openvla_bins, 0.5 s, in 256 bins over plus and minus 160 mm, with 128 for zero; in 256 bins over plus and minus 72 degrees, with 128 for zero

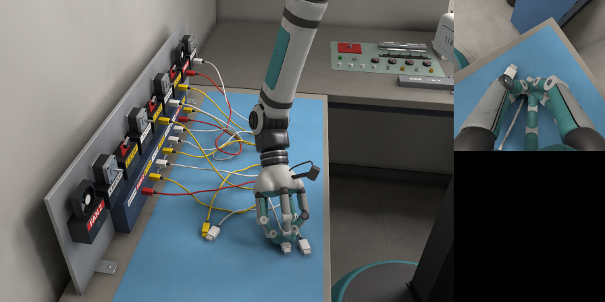R 119 178 877, 11 97 -19, -97 15 20, 8, tips 0 -9 143, 8 -2 141, 6 9 143, -3 16 144, -12 -11 144. Camera 688, -1 -81 -59

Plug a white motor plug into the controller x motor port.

128 116 119 128 128 128 7 128 128 128 128 128 128 129 128 128 128 128 128 128 128 128
